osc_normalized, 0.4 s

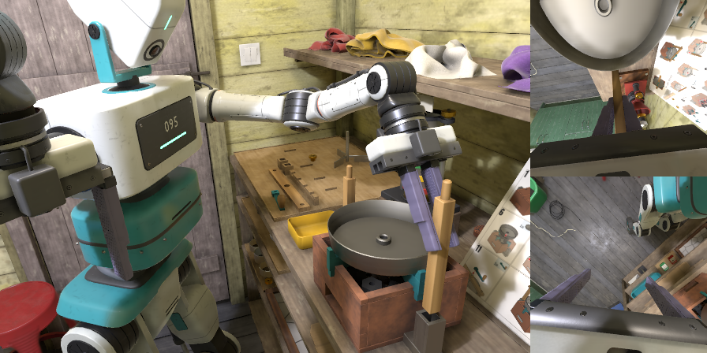R 240 -399 1137, 0 0 -100, 34 94 0, 128. L 636 -107 1077, 32 -49 -81, 84 54 0, 19. Base. Camera 557 -632 1403, -30 87 -40, 95 30 -7

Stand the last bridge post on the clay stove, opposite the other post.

[0.000, 0.000, 0.000, 0.000, 0.000, 0.000, -1.00, 0.009, 0.008, -0.044, 0.000, 0.000, 0.000, 0.86, 0.000, 0.000, 0.000]
